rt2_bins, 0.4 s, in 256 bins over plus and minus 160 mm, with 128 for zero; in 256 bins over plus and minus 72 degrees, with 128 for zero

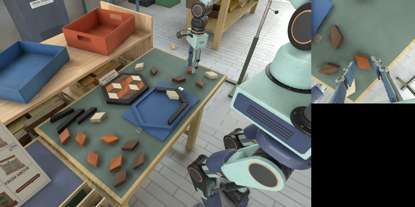R 474 -87 748, 0 1 -100, 94 -35 0, 49. Base. Camera -96 584 1343, 56 -43 -71, -61 -79 0

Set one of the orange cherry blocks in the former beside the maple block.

0 128 128 128 128 128 129 201 128 128 128
